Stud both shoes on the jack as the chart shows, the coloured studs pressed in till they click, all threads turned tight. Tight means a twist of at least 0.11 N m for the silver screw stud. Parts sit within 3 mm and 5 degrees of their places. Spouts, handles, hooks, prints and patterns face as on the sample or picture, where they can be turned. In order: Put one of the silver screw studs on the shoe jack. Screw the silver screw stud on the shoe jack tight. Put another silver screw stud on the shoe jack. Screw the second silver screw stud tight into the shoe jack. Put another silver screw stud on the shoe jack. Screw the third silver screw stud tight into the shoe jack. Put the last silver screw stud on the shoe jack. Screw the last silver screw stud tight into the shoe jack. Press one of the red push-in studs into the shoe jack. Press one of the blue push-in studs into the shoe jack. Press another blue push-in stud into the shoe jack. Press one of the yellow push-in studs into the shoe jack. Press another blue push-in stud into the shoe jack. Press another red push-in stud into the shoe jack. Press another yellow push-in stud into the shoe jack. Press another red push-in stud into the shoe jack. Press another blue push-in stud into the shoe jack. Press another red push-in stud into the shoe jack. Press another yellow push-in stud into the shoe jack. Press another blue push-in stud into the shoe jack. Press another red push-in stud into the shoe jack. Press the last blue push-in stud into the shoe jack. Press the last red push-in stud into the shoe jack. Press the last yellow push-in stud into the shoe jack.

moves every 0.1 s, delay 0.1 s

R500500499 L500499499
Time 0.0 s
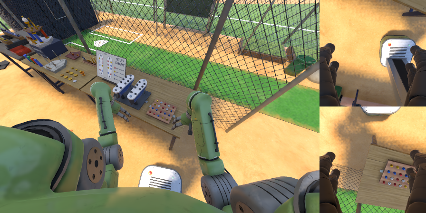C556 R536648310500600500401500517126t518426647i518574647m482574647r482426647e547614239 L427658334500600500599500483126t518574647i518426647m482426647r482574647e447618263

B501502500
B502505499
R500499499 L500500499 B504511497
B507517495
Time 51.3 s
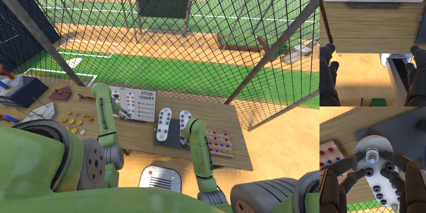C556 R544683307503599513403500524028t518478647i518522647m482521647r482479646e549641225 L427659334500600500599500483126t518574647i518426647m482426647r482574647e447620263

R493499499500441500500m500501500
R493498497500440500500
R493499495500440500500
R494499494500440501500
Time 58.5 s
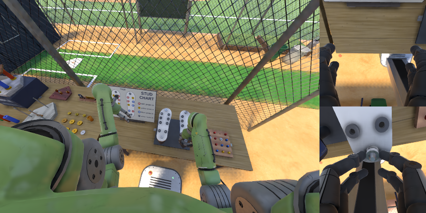C556 R541683299496599486596500473020t519482647i518518647m482516647r482484647e549627231 L427660334500600500599500483126t518574647i518426647m482426647r482574647e447621263

Rt500513495i500480492m500483493r500517493
R500499499t500521490i500470484m500474485r500526486
R499499500500511500500t500523489i500468482m500475485r500524486
R496499502500535500500t500523489i500467482m500479488r500521488e500500499 Le500501500
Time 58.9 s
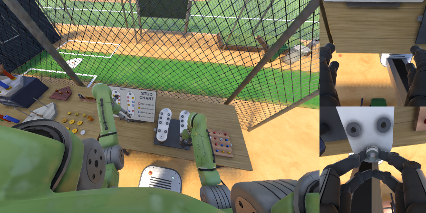C556 R541683299496599487596500472016t519484646i518516646m482505642r482494642e549627230 L427660334500600500599500483126t518574647i518426647m482426647r482574647e447621263

R494499504500553500500r500520489
R495499505500560500500
R496499506501560500500
R498499507501561500500
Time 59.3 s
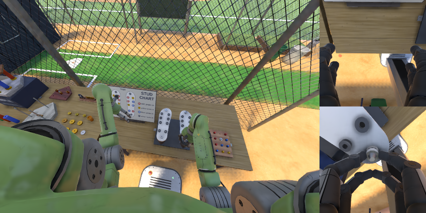C556 R539684301488599493550500413015t519484646i518516646m482505642r482494642e549630229 L427661334500600500599500483126t518574647i518426647m482426647r482574647e447621263

R500499507500561500500
R502499507500561500500
R503499506500561500500
R505499505500560500500
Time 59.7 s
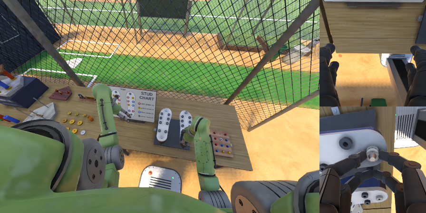C556 R539684305487599505464500407015t519484646i518516646m482505642r482494642e549635226 L427661334500600500599500483126t518574647i518426647m482426647r482574647e447621263

R506499504500560500500
R507499503500561500500
R508499501500561500500
R508499499499561500500
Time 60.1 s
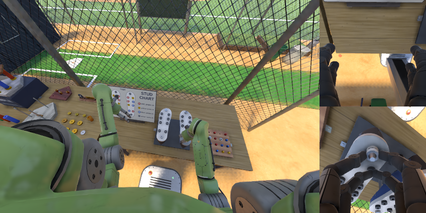C556 R541684307496599514405500470015t519484646i518516646m482505642r482494642e549639224 L427661334500600500599500483126t518574647i518426647m482426647r482574647e447621263

R508499498499561500500
R508499496500560500500
R507498494500560500500
R505499493500561500500
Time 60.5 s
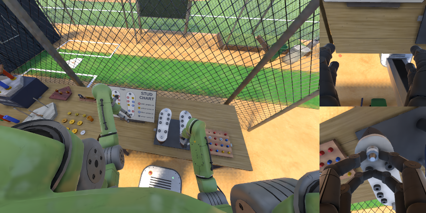C556 R545684306508599512417500555015t519484646i518516646m482505642r482494642e549641225 L427661334500600500599500483126t518574647i518426647m482426647r482574647e447621263

R504499492500561500500
R502498491500560500500
R501499491500560501500t500513495i500481492m500488494r500512494
R499499491500560501500t500501500i500498500m500499500r500501500
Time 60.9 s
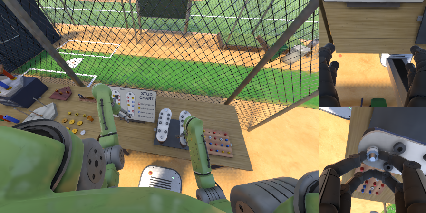C556 R547684303514599502491500600015t519484646i518516646m482505642r482494642e549642228 L427661334500600500599500483126t518574647i518426647m482426647r482574647e447621263

R498498493500549500500t500499500i500501500m500501500r500499500
R499499496500526500500t500499500i500501500m500501500r500499500
Rt500498499i500501499m500501499r500499499
R500500499t500498499i500502499m500502499r500498499
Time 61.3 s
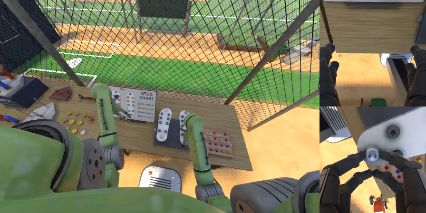C556 R547684301512599494546499589020t519482647i518518647m482507643r482492643e549642231 L427661334500600500599500483126t518574647i518426647m482426647r482574647e447621263

Rt500495499i500504499m500509501r500492501
Rt500496500m500512503r500489503
R501500500500488500500t500499500i500502500m500511503r500490503
R502500503500465500500t500501501m500508503r500493503
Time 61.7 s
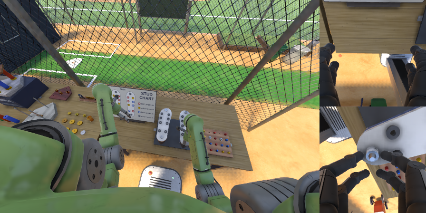C556 R547684301513599495540500592028t519477646i518522646m482517645r482483645e549642231 L427661334500600500599500483126t518574647i518426647m482426647r482574647e447621263

R501499505500447500500
R500499506500440500500r500497501
R498499507500440500500
R497500506500440500500m500501500
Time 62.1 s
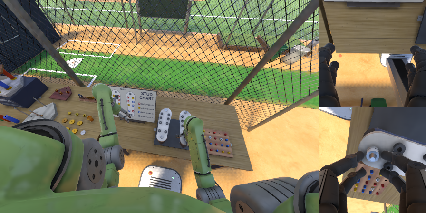C556 R546684305512599505459500591027t519478647i518522646m482521647r482479647e549642228 L427661334500600500599500483126t518574647i518426647m482426647r482574647e447621263

R495500505500439500500
R494499504501439500500
R493499502501440500500
R493499501500440500500
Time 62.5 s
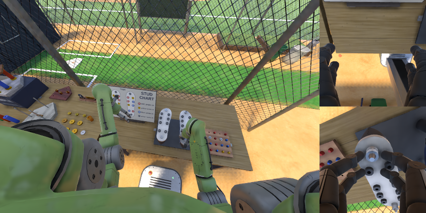C556 R544684307503599513403500525027t519478647i518522646m482522647r482478647e549641225 L427661334500600500599500483126t518574647i518426647m482426647r482574647e447621263

R493500499500439500500
R493500497500439500500
R493500495500439500500
R494499494500440500500
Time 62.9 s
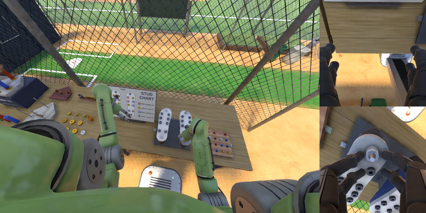C556 R540684307493599512414500449027t519478647i518522646m482522647r482478647e549640224 L427661334500600500599500483126t518574647i518426647m482426647r482574647e447621263

R496499493500440500500
R497499492500439500500
R499500491500439500500
R500500491500439501500
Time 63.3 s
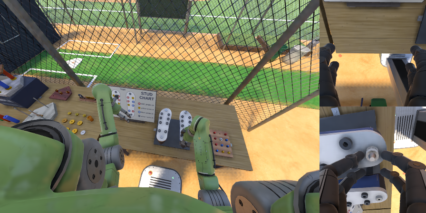C556 R539684303487599500497500400027t519478647i518522646m482522647r482478647e549636227 L427661334500600500599500483126t518574647i518426647m482426647r482574647e447621263

R502500491500439501500
R504499492500439500500
R505499493501439500500
R506499495501439500500
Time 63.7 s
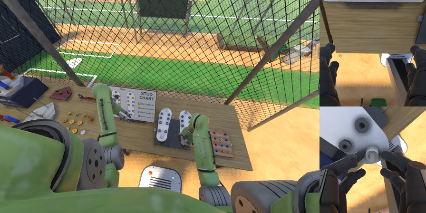C556 R540684300491599489576500435027t519478647i518522646m482522647r482478647e549630230 L427661334500600500599500483126t518574647i518426647m482426647r482574647e447621263

R507500496500439500500t500505500i500496500m500495500r500505500
R508500497500439500500t500511500i500490500m500489500r500511500
R507499498500450500500t500508500i500492500m500492500r500508500
R503499499500474500500t500510496i500486495m500486494r500514494
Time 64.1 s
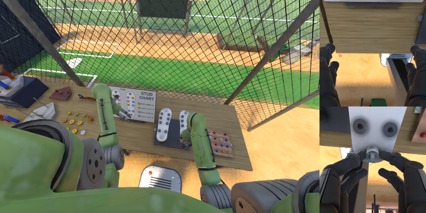C556 R543684299501599486600500507019t519483648i518518647m482516647r482484647e549626231 L427661334500600500599500483126t518574647i518426647m482426647r482574647e447621263

Rt500525485i500465479m500468480r500532480
R501500499t499537474i500450460m500456463r500544463
Rt499538473i500449458
R499498499501511500500t500540473i500448458m500461467r500540467
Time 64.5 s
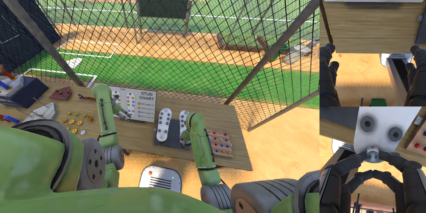C556 R543684299503599486598500520014t518485646i518516645m482504641r482495641e549625231 L427661334500600500599500483126t518574647i518426647m482426647r482574647e447621263

R496498499501534500500
R494498500500552500500
R494498501500558500500r500539467
R494498503500559500500
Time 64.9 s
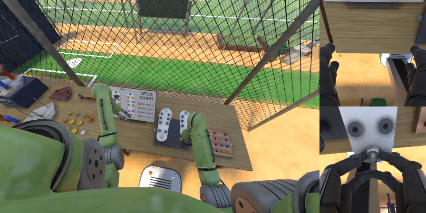C556 R541684299496599486594500467014t519485646i518516646m482505641r482496641e549627231 L427661334500600500599500483126t518574647i518426647m482426647r482574647e447621263

R495498504500559500500
R496498505501559499500
R498498506501559499500
R499498506500559500500
